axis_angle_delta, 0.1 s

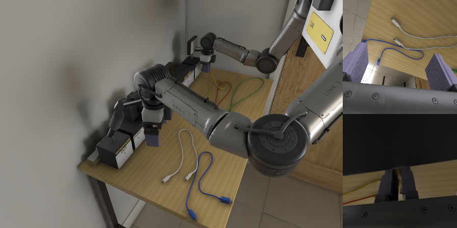R 445 -435 832, 0 0 -100, -29 -96 0, 10. L 559 311 1008, 0 0 -100, 0 -100 0, 94. Base. Camera 413 824 1493, 15 -77 -62, -98 -17 -2

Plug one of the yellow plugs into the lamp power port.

right position: 0.1 0.0 0.0; gripper: 0.0
left position: 0.0 0.0 0.0
base: 0.0 0.0 0.0
